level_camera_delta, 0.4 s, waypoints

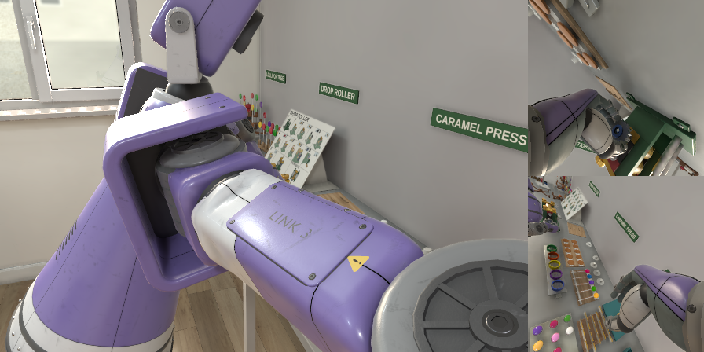R 346 198 366, 0 100 0, 49 0 87, 35, tips 15 22 124, 23 71 125, 6 72 125, -10 40 66. L 68 506 1072, -34 0 94, -88 -34 -32, 35, tips 14 -21 124, 24 -71 125, 6 -71 125, -10 -43 56. Base. Camera 592, 0 35 94, 100 -1 0

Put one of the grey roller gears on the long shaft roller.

R500501500500500500499t500500500i500500500m500501500r500500500 L496500511500500500485t503462485i497522493m500518493r500501501 B500500500
